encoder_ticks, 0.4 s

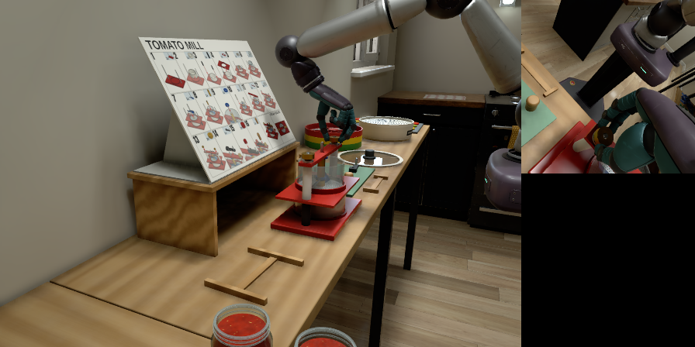R joints -30 46 -27 67 11 107 167, 507 97 182, 0 -1 -100, -96 -30 0, 19, tips 15 29 124, 25 63 125, 6 63 124, -10 43 56, -22 42 51. Torso joints 706. Base. Camera 195 1102 395, 44 -85 -29, -89 -46 0
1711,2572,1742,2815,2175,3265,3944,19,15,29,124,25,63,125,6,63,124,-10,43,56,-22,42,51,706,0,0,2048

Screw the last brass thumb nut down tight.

1713,2573,1743,2815,2176,3266,3941,22,15,26,124,25,66,126,6,65,124,-10,44,56,-21,42,51,706,0,0,2048
